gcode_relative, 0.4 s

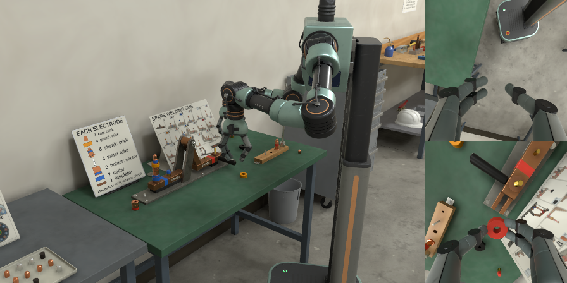R 482 -321 151, 2 -5 -100, 100 7 2, 26, tips 0 -22 145, 12 21 146, -12 22 147. L 343 363 315, -1 -2 -100, -97 25 1, 29, tips 0 24 145, 12 -22 146, -12 -22 146. Base. Camera 137 1819 940, 18 -92 -36, -98 -19 -1

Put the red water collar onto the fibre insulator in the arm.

T1 G91 G1 X40.0 Y66.1 Z-17.6 A2.3 B1.2 C-16.2 S11.9
T2 G91 G1 X0.5 Y0.8 Z-0.4 A0.0 B0.0 C0.0 S29.2
